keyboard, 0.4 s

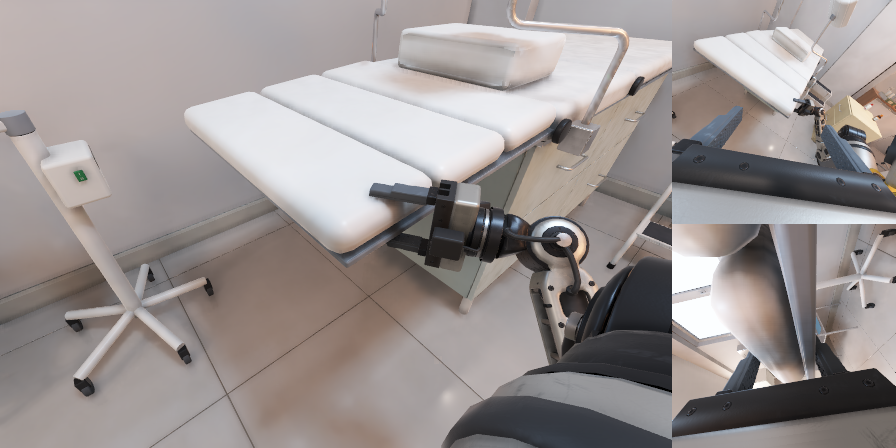R 59 257 351, -93 4 37, 5 100 1, 66. L -299 -16 114, 61 37 70, 79 -29 -53, 110. Camera 1006, 0 62 79, 100 0 0

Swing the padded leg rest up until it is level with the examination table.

R> r4 x10
